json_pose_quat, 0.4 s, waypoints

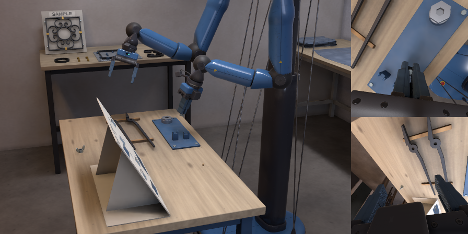R 594 -207 217, 38 24 -89, -91 26 -31, 94. L 390 27 109, 32 -19 -93, -90 -35 -24, 8. Base. Camera 1086 1744 747, -34 -88 -34, -93 36 0
{"right": {"position": [0.594, -0.207, 0.217], "rotation": [0.230, -0.608, 0.760, -0.023], "gripper": 0.094}, "left": {"position": [0.390, 0.027, 0.109], "rotation": [0.014, -0.799, 0.570, -0.191], "gripper": 0.008}, "base": [0.000, 0.000, 0.000]}

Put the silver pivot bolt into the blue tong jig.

{"right": {"position": [0.595, -0.207, 0.217]}, "left": {"position": [0.391, 0.026, 0.109], "gripper": 0.000}, "base": [0.047, 0.045, -0.223]}
